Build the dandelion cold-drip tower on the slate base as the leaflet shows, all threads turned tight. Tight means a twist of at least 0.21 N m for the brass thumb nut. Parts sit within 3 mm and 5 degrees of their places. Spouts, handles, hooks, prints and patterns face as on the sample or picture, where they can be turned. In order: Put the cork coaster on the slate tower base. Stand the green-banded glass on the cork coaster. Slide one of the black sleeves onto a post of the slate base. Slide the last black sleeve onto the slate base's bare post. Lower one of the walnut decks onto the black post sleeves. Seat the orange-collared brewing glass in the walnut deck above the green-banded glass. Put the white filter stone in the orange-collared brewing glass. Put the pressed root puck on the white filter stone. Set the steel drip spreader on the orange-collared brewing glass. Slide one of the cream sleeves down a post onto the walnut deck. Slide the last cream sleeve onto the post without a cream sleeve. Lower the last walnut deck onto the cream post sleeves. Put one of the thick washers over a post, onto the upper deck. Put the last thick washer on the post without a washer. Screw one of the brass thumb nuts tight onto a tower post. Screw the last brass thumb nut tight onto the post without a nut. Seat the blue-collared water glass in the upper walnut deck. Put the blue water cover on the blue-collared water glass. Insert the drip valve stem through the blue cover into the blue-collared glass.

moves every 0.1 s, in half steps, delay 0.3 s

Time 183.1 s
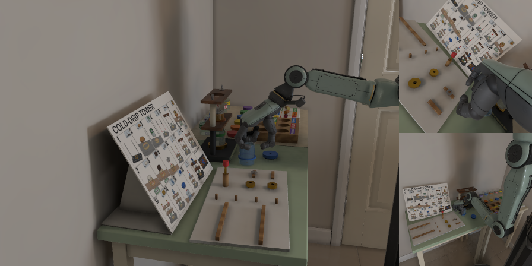C518 R542614551499600501400499492017t522531629i523582631m508552589r487549579e656561540

R498508500
hold
hold
R500516500
R500530500498500500500
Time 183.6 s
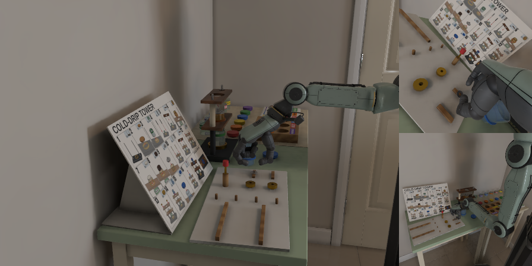C518 R541623547498600501400498493017t522531629i523582631m508552589r487549579e656561540

R500532500
R500526502
R500516500
R500504500
hold
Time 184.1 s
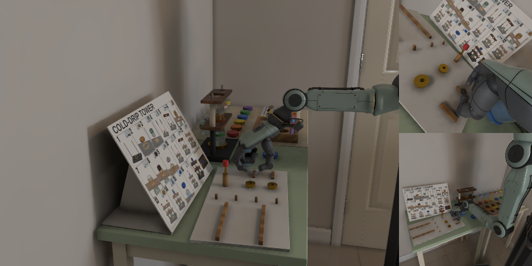C518 R541629547498600500400498493017t522531629i523582631m508552589r487549579e656561540

hold
Rt500501500i500498500
Rt500504500i501495500
Ri501495500
Rt500504500i501495500
Ri500495500
Rt500502500i500495500
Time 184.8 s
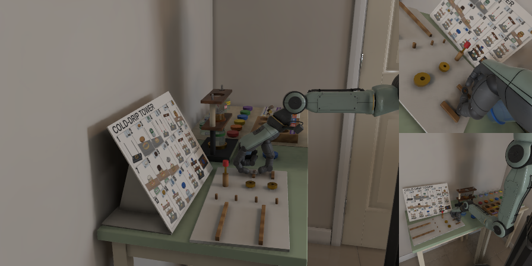C518 R541630547498600500400498493013t522533629i523579631m508552589r487549579e655561540

Rt500502500i501495500
Rt500503500i501495500
Rt500499500i500499500
Rt500501498i500498498m500500498r500500499
Rt500502498i500497497m500500496r500500496
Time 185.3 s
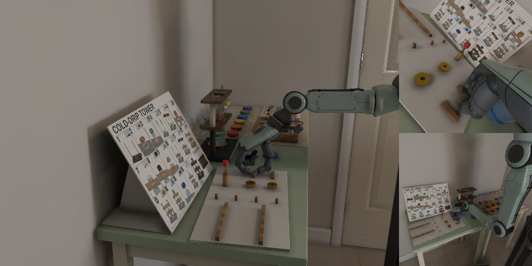C518 R541630547498600500400498493006t522537629i524572631m508552589r487549579e656561540

Rt501504498i501496498
Rm500500496r500500496
Rt500503499m500500496r500500497
Rm500500496r500500497
Rm500500496r500501497
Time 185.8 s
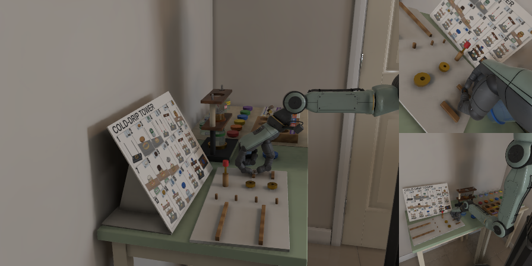C518 R541630547498600500400498493006t523537628i524571630m508552586r487549576e656561540

R500502500
Rm500501497r500501497
hold
hold
R500494500
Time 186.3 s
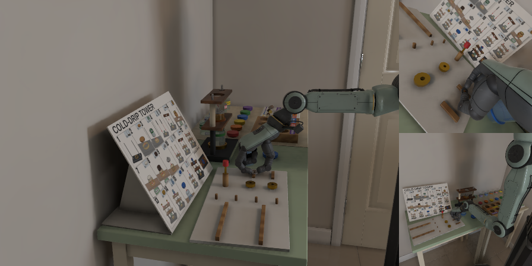C518 R541630547498600500400498493006t523537628i525571631m508553580r487550571e655561540

R500486500m500500499r500501499
R498474500
R498462502
R496442504500496500500
R492424510500494500500
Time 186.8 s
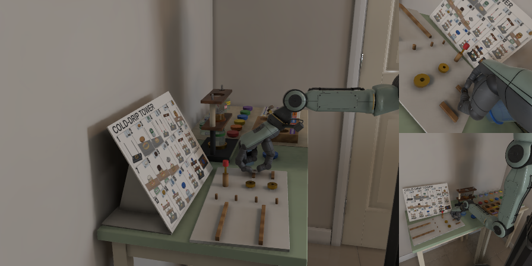C518 R541628547498600500400498493006t522537628i525571631m508554578r487551569e656561540

R485412519500494500500
R479410525500494500500
R471412533500494498500
R466416540500494498500
R460422546500494500500
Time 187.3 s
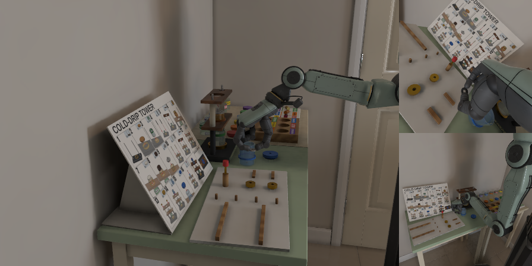C518 R538609550497600500401497489006t522537628i525571631m508553577r487551569e654561540

R458428552500494500500
R454432556500492498500
R450436558500492498500
R449444562500492500500
R447450566500492500500
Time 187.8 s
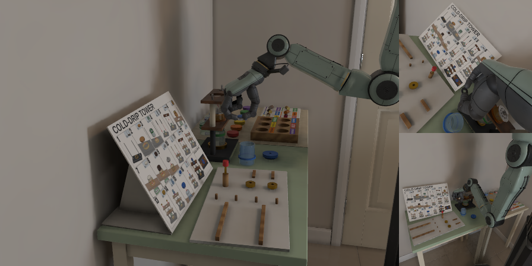C518 R528587562498600500401498483006t522537628i525571631m508553577r487551569e637560545

R447458566500494500500
R449464562502494500500
R458480552502494500500
R470492537500496502500
R485498519
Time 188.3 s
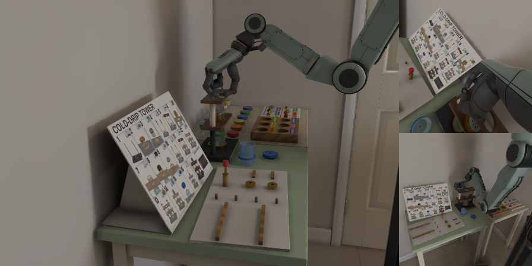C518 R514573580498600499403498476006t522537628i525571631m508553577r487551569e615554557

hold
hold
hold
R498504500500500494500t501504499m500500499
R496508500498500490500
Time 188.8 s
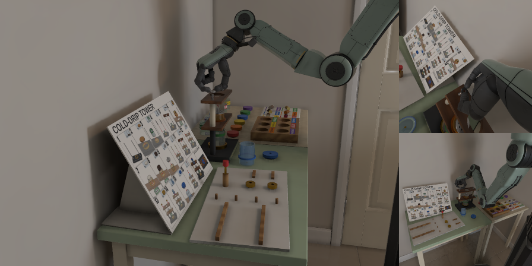C518 R508571587498600499404498473006t522537628i525571631m508554577r487551569e607549564

R496512500
R500514500
R502508500
hold
hold
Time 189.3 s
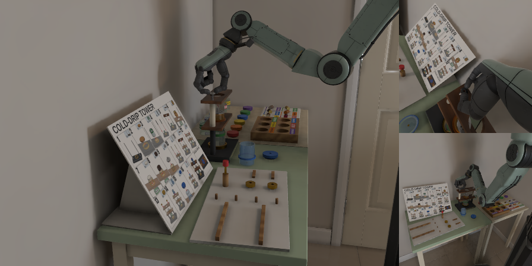C518 R508573587502600498404502473006t523537629i525571630m508553577r487551569e605548564

hold
R500510500498500496500
R500520500498500492500
R500520500
R500516500
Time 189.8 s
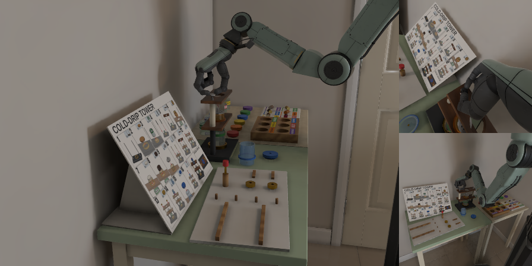C518 R508574587502600498404502473006t523537629i525571630m508553577r487551569e606548564

hold
hold
hold
Rt500503498i500497499
Rt500501500i500499500
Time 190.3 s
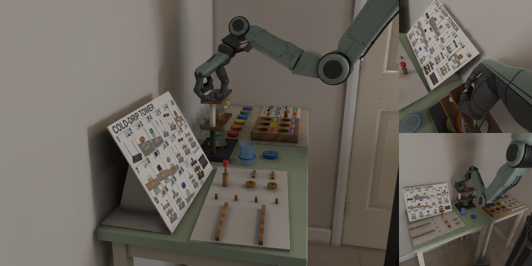C518 R508578587506600497404505473006t523537629i525571630m508553577r487551569e605548564

Rt500499500i500501500
hold
Rt500499500i500502500
Rt500498500
Rt500496500i499504500
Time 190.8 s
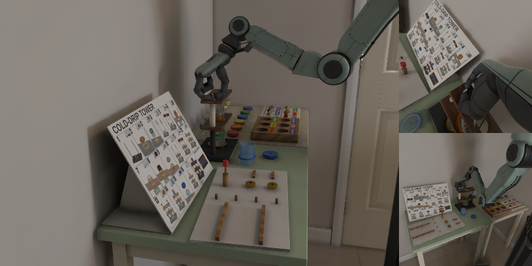C518 R508578587505600497404505473007t523537629i525571630m508553577r487551569e605548564

Rt500493501i499510501m500499504r500499503
Rt500494500i498513500m500500507r500499506
Rt499498500i498512501m500500507r500499506
Ri498509500m500500507r500499506
Ri499505501m500499506r500499505
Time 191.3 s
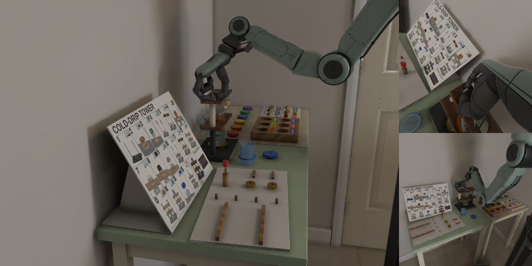C518 R508578587505600497404505473015t523531629i524577630m508553579r487550570e605548564

Rt500502499i500499500r500499504
Rt501505498i501493499m500500499r499500500
Rt501509497i502489498m500500496r500500496
Rt501510497i502488497r500500496
R500498498i501493498m500500496r500500497
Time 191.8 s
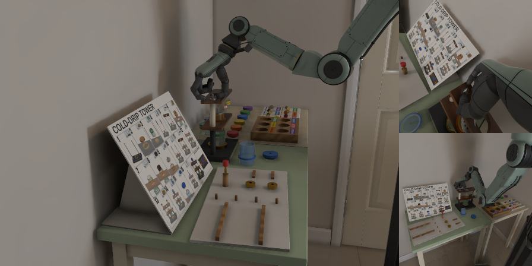C518 R508578587505600497404504473019t522531629i522586630m508552588r487549579e605548564

R500484498t499492503i499506503m500500505r500500505
R500468500t499489503r500500505
R500458500
R500456500
R500470500
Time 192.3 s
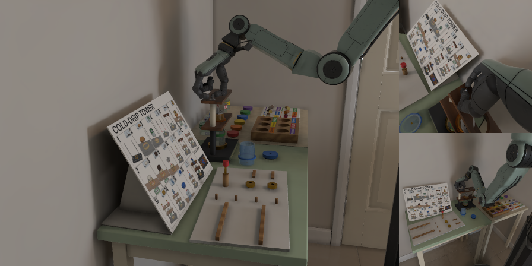C518 R508576587505600497404505474010t523536628i524578629m508552586r486548577e605548564

Rt500501500
Rt500501500
hold
hold
Rt500497505i499505507m499500505
Rt500486515i500518516m499502523
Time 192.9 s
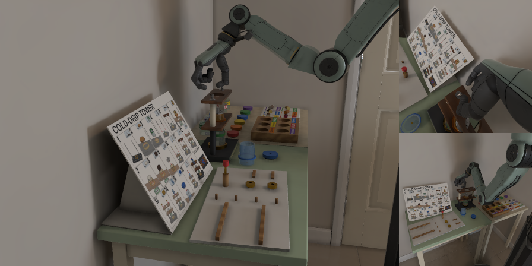C518 R508569587506600497404505473017t522531629i523582631m508552590r486549580e602546565

Rt501471520i501533518m498526549
Rt501463513i504535510m500564552
Rt499471504i506519503m501562534
Rt497485499i507506500m502542510
Rt497495498i505503499m501520500
hold
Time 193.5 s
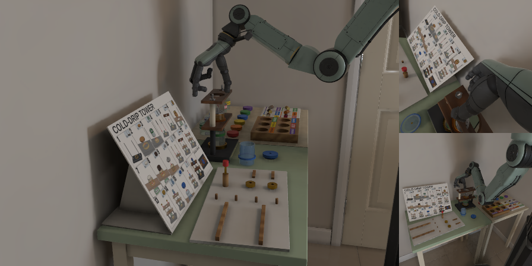C518 R508569587506600497404505473091t523497649i525621650m506594647r486549580e602546565

Rt499499500
hold
hold
R515498477498494500500t500509501i500498499m500496500
R530498455500488500500t500513501i500495499m500493500
R538506442500486502500t500514501i500491500m500490500
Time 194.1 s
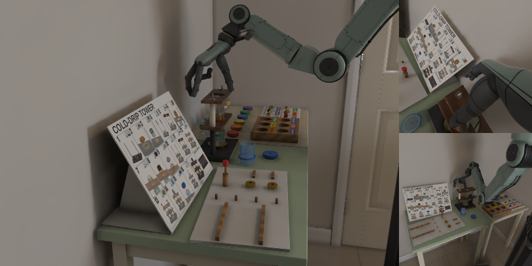C518 R508569587506600497404505473115t520487647i531622650m508625650r486549580e602546565

R541516438500486502500t500512500i500491500m500489500
R541524438500486500500t500511500i500490500m500489500
R539528438500484500500t500511500i500490500m500489500
R539530440500484500500t500511500i500490500m501489500
R539530440500486500500t500511500i500489500m501489500
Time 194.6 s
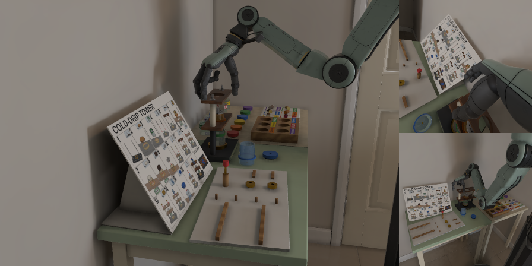C518 R516570575504600498407503464092t520503649i530613650m508615650r486549580e609551560

R539532440498486500500t500510500i500489500m500489500
R540534442498486502500t500509500i500489500m500489500
R540536442500486502500t500508500i500489500m500489500
R540536442500486500500t500507500i500495500m500494500
R538538444500486500500t500502500i500495500m500495500
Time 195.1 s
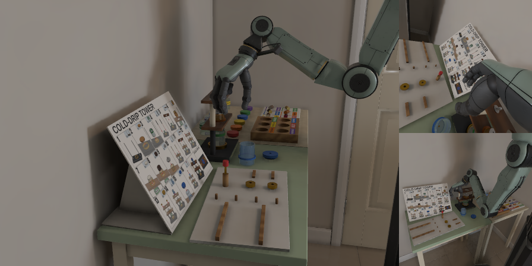C518 R527578558504600499413503451058t520519649i530596650m508597650r486549580e622557551

R538540444498486500500t500498500i500499500m500499500
R536542446498486502500t500504499i500496499m500496499r500500499
R536544448500486502500t500501500i500498500m500499500r500499500
R536546448500486502500t500503500m500499500r500499500
R534548450498486502500t500508498i500496499m500496499r500500498
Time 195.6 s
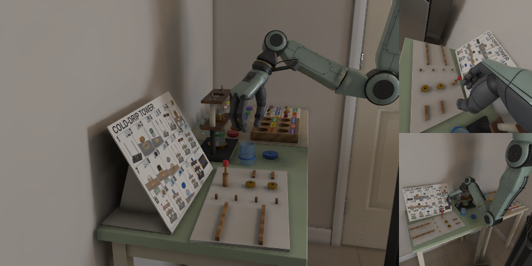C518 R538589543503600500420502440040t520527649i530585650m508586650r486549580e635560545

R530552453498486500500t500501500i500499500m500499500r500501500
R528556455498486500500t500498500i500501500
R526562461498486502500r500500502
R523564469500488502500
R515558479500492502500
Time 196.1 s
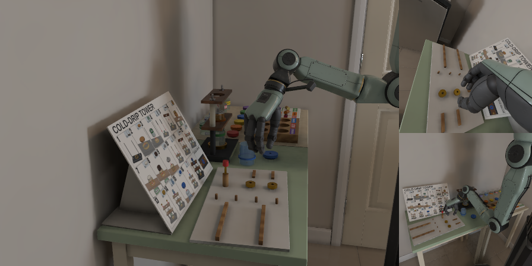C518 R547602529501600500429501430030t520533647i530581649m508582649r486548578e647561541

R508546490500494502500
R504526496
R500506498498498500500
hold
R500500500
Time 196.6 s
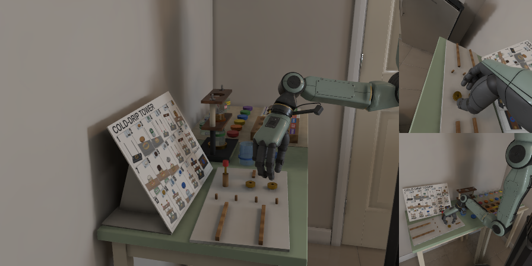C518 R552618521500600500436500423036t520529648i530584650m508584649r486548580e653561541

R500502500
R500514500
R498528500
R500532500502500500500
R500528502
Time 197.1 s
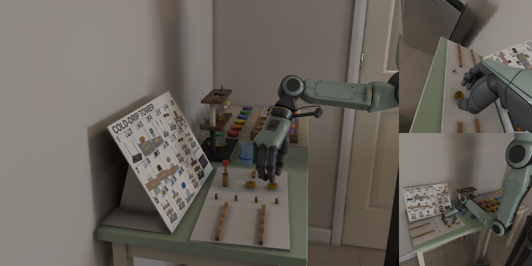C518 R552619521500600499437500422036t520529648i530584650m508584649r486548580e653561541

R500518500
hold
R500500500
hold
Rt500501500i500499500m500499500
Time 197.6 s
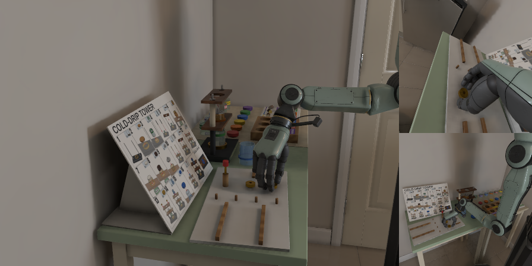C518 R552626521500600500437500422036t520529648i530584650m508584649r486548580e652561541

Rt500504500i500496500m500496500
hold
Ri500496500m500496500
Rt500503500i500496500m500496500
Ri500496500m500496500
Rt500503500i500496500m500496500
Rt500498500i500498500m500495500
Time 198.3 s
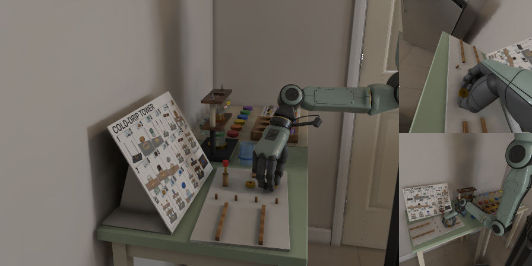C518 R552626521500600500437500422028t520532648i530580650m508580649r486548580e652561541

Rt500501500m500499500
Rt500506499i500498499m500499499r500500498
Rt501510498i500497499m500499499r500500496
Rt500505499i500499499m500500499
Rt500504499i499498499m500498499r500500496
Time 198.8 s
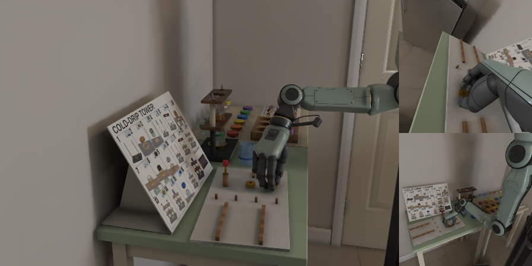C518 R552626521500600500437500422024t520532648i531576650m508575650r486548580e652561541

Rt500505499i499497499r500500497
Rt500506499m500497499r500500497
Ri500496499m500496499r500501497
Rt501507498r500501497
R500496500i500495499r500501497
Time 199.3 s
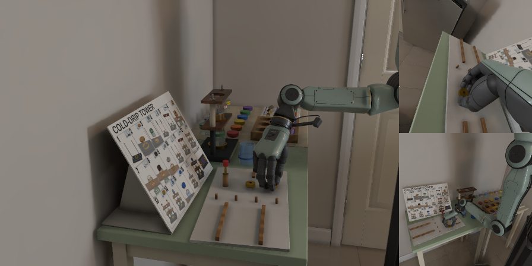C518 R552626521500600500437500422022t520535648i530576649m508576649r487548574e652561541

R500476502500502500500t501508498i499495499r500501497
R500452504r500501497
R495430514500502500500r500501498
R491416528500504500500t500509498m499496498r500502498
R486412545500506500500t501510498i499495499m499495498r500501499
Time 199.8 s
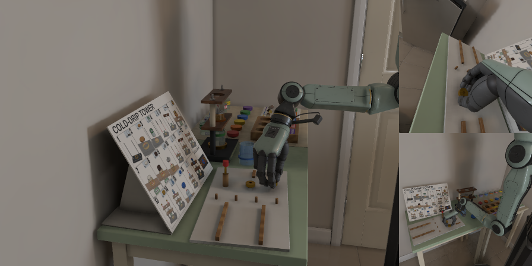C518 R552622521500600500436500423021t520535648i531576650m509575650r486550569e652561541

R483418559500506500500i499494499
R479426569500506498500
R477432575500506498500
R474440581500506498500
R474444585500506500500
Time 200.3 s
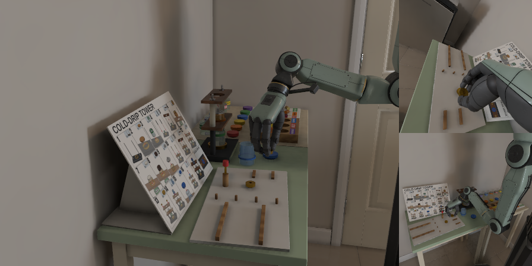C518 R549600532499600500433499426021t520535648i531575650m508575649r486552567e649561541

R474450587502506500500
R472454589502506498500
R472458591500506498500
R472460593500506500500
R472462593502506500500
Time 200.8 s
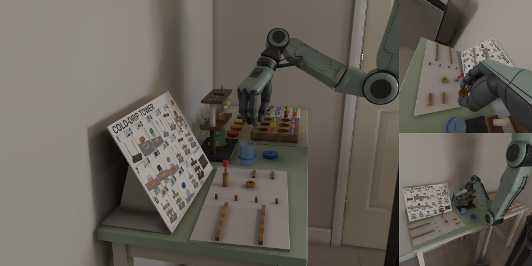C518 R542585555499600500429499430021t520535648i531575650m508575649r486552567e635560547

R472466593502506500500
R472468593502506500500
R472470593502506500500
R470472595502506500500
R470474595500506500500
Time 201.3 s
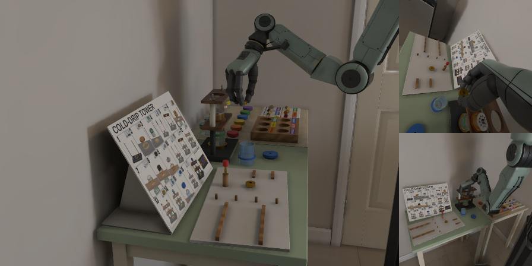C518 R534575581500600499425499434021t520535648i531575650m508575649r486552567e620555561

R472476595500506500500t500510498
R472480595502506500500
R472482593502506500500
R474486589502506502500
R479492573502506502500
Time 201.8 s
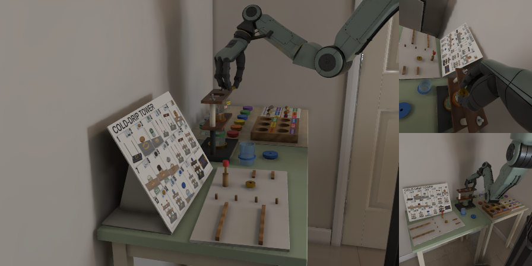C518 R526568608500600499421500438021t520535648i531575650m508575649r486552567e607545577

R486498551
R493500524
hold
R500500498
R500500498502502500500
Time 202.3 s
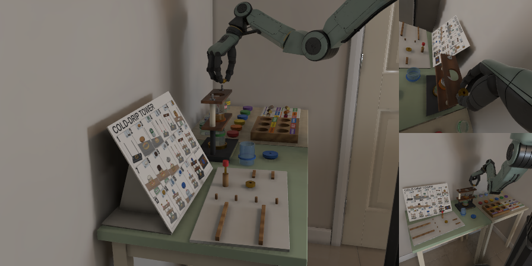C518 R520566627500600499419500441021t520535649i531575650m508575649r486552567e600533591

hold
hold
hold
R498502500496500498500
R496506498494498494500
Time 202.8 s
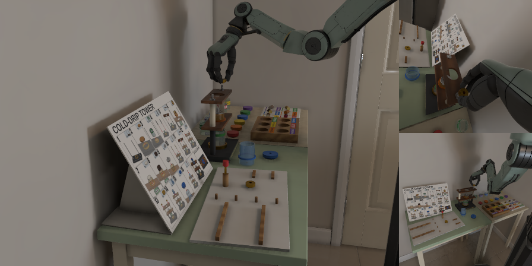C518 R520566627500600500418500442021t520535649i531575650m508575649r486552567e600533591

R498508500
R500508500
R500508500
R500508498t499510497m501496499
R500510498
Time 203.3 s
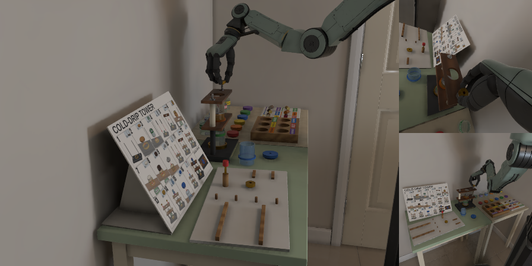C518 R520567627503600497419501441021t520535649i531575650m508575649r486552567e599531592

R500510500
R500508500
R502508500
hold
hold
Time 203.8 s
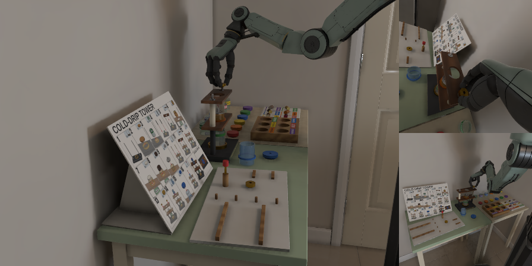C518 R520570627503600497419501441021t518536648i531575650m509576650r486552567e599532592

R500500500500536500500t502510498i499494498
R500502500500570498500
R502500500500582500500
R500500500500582500500
R500502500500580500500
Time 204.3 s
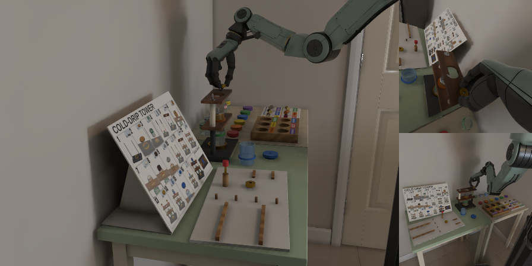C518 R520571627502600497410501457021t519535648i531575650m509576650r486552567e601535590

R500502500500578500500
R500500500502574500500
R500500500502574500500
R500500500500574500500
R500500500500572500500
